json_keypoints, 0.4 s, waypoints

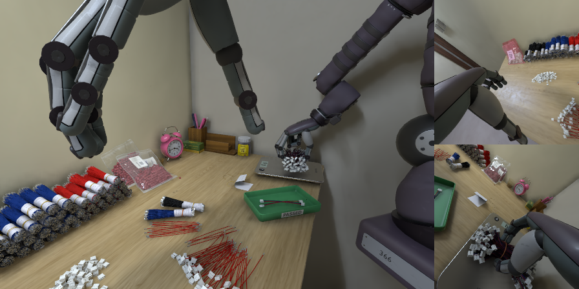R 139 -527 52, 6 -4 -100, 80 -60 7, 41, tips 16 11 139, 23 65 140, 6 69 141, -10 37 57, -24 35 51. L 581 -91 292, 0 0 -100, -100 0 0, 114, tips 15 24 137, 21 -109 141, 4 -109 141, -13 -110 136, -28 -111 118. Camera 609 96 335, -29 -91 -30, -95 30 0
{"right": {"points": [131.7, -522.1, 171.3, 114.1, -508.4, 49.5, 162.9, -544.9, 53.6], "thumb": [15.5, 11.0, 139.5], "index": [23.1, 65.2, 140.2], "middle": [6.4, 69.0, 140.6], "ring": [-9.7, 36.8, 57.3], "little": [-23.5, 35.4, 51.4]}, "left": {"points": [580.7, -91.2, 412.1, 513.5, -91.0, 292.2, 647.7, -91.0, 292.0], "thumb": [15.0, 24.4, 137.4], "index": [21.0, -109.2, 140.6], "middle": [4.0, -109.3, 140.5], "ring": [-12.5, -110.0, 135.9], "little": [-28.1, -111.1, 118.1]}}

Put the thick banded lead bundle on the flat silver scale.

{"right": {"points": [133.9, -521.3, 159.0, 122.2, -512.0, 37.6, 159.3, -539.7, 40.8], "thumb": [16.1, 24.7, 137.6], "index": [22.5, 59.3, 138.6], "middle": [5.9, 61.2, 138.2], "ring": [-9.8, 36.9, 57.4], "little": [-23.5, 35.5, 51.4]}, "left": {"points": [580.8, -90.9, 411.7, 513.6, -90.9, 291.7, 647.8, -90.9, 291.7]}}
